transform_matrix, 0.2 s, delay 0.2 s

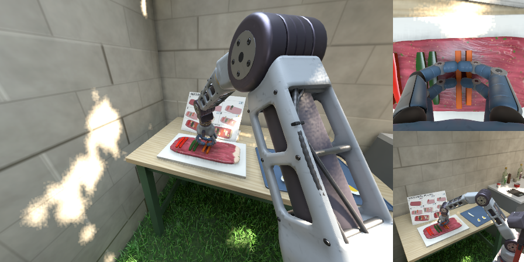R 972 99 53, 28 -11 -95, -36 -93 1, 0, tips 18 -8 130, 18 6 129, -18 11 131, -18 -11 131. Base. Camera 333 186 460, 89 -4 -46, -4 -100 0
matrix: 0.890 -0.357 0.282 0.972 -0.339 -0.934 -0.114 0.099 0.304 0.006 -0.953 0.053; gripper: 0.000; thumb: 0.018 -0.008 0.130; index: 0.018 0.006 0.129; middle: -0.018 0.011 0.131; ring: -0.018 -0.011 0.131
base: 0.000 0.000 0.000

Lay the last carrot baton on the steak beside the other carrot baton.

matrix: 0.890 -0.357 0.283 0.972 -0.338 -0.934 -0.113 0.099 0.304 0.005 -0.953 0.053; gripper: 0.016; thumb: 0.018 -0.017 0.131; index: 0.018 0.017 0.131; middle: -0.018 0.017 0.131; ring: -0.018 -0.017 0.131
